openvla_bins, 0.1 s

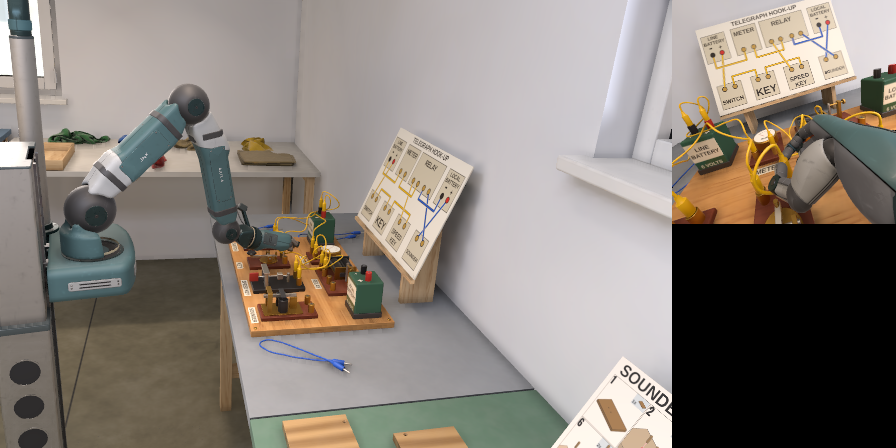R -151 66 1806, 17 25 95, 97 11 -20, 1, tips 19 35 105, 19 56 107, 6 46 62. Base. Camera 755, 7 -94 -33

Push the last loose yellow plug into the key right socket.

128 128 128 128 128 128 0 128 130 127 128 126 127 128 128 128 128 128 128
